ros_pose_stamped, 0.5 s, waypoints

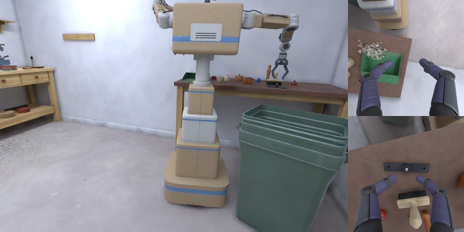R 244 -635 947, 0 0 -100, 44 90 0, 45, tips 0 -31 146, 0 30 147. L 361 198 1114, 0 1 -100, 1 100 1, 60, tips 0 39 146, 0 -38 147. Base. Camera -1413 59 1116, 94 9 -32, 11 -99 2
right_pose: {position: {x: 0.2439, y: -0.6350, z: 0.9467}, orientation: {x: -0.228, y: -0.974, z: -0.001, w: 0.001}}
right_gripper: {position: 0.0448}
right_thumb: {thumb_x: 0.0000, thumb_y: -0.0310, thumb_z: 0.1458}
right_index: {index_x: 0.0000, index_y: 0.0304, index_z: 0.1468}
left_pose: {position: {x: 0.3606, y: 0.1978, z: 1.1137}, orientation: {x: -0.003, y: -1.000, z: -0.004, w: 0.002}}
left_gripper: {position: 0.0600}
left_thumb: {thumb_x: 0.0000, thumb_y: 0.0386, thumb_z: 0.1459}
left_index: {index_x: 0.0000, index_y: -0.0380, index_z: 0.1465}
base: {forward: 0.0000, left: 0.0000, turn_left: 0.000}

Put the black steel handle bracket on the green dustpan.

right_pose: {position: {x: 0.2435, y: -0.6324, z: 0.8827}, orientation: {x: -0.228, y: -0.974, z: 0.000, w: 0.001}}
right_gripper: {position: 0.0453}
right_thumb: {thumb_x: 0.0000, thumb_y: -0.0314, thumb_z: 0.1459}
right_index: {index_x: 0.0000, index_y: 0.0308, index_z: 0.1468}
left_pose: {position: {x: 0.3609, y: 0.1978, z: 1.1139}, orientation: {x: -0.003, y: -1.000, z: -0.004, w: 0.002}}
left_gripper: {position: 0.0605}
left_thumb: {thumb_x: 0.0000, thumb_y: 0.0388, thumb_z: 0.1459}
left_index: {index_x: 0.0000, index_y: -0.0384, index_z: 0.1466}
base: {forward: 0.0001, left: -0.0001, turn_left: 0.000}
